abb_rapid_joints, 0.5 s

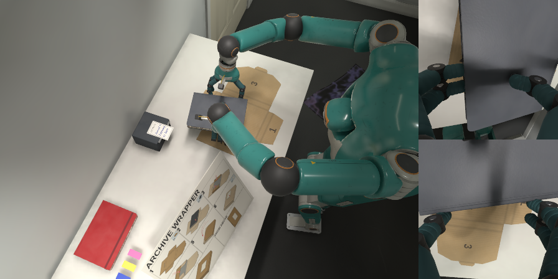R joints 77 35 -42 79 73 -103 56, 540 -101 158, -2 11 -99, 100 -8 -2, 99, tips 0 -59 145, 12 57 147, -12 58 146. L joints 111 44 -106 83 -55 47 -43, 541 27 148, 4 -38 -93, 1 -93 38, 50, tips 0 34 131, 12 -33 131, -12 -33 131. Torso joints 468. Base. Camera 448 619 1239, 10 -43 -90, -98 -19 -2
T_ROB_R: MoveAbsJ [77.3,35.4,-42.5,79.4,72.7,-103.4,56.4], vmax, fine, tool0;
T_ROB_R: g_MoveTo 99.1;
T_ROB_R: Set_thumb [0.0,-58.6,145.5];
T_ROB_R: Set_index [11.5,57.4,146.7];
T_ROB_R: Set_middle [-11.5,57.7,146.4];
T_ROB_L: MoveAbsJ [111.2,44.4,-105.8,82.8,-55.5,47.4,-43.0], vmax, fine, tool0;
T_ROB_L: g_MoveTo 49.8;
T_ROB_L: Set_thumb [0.0,33.9,130.7];
T_ROB_L: Set_index [11.5,-32.8,131.4];
T_ROB_L: Set_middle [-11.5,-33.2,131.4];
Set_torso [468.1];
Set_base [0.0,0.0,0.0];

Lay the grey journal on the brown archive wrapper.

T_ROB_R: MoveAbsJ [77.6,34.3,-42.5,79.5,72.8,-102.3,57.5], vmax, fine, tool0;
T_ROB_R: g_MoveTo 84.3;
T_ROB_R: Set_thumb [0.0,-56.6,146.2];
T_ROB_R: Set_index [11.5,52.8,147.4];
T_ROB_R: Set_middle [-11.5,57.3,146.8];
T_ROB_L: MoveAbsJ [111.3,43.6,-105.1,82.7,-54.8,46.5,-42.5], vmax, fine, tool0;
T_ROB_L: g_MoveTo 34.5;
T_ROB_L: Set_index [11.5,-21.7,129.2];
T_ROB_L: Set_middle [-11.5,-8.2,120.5];
Set_base [-5.6,-13.7,0.4];
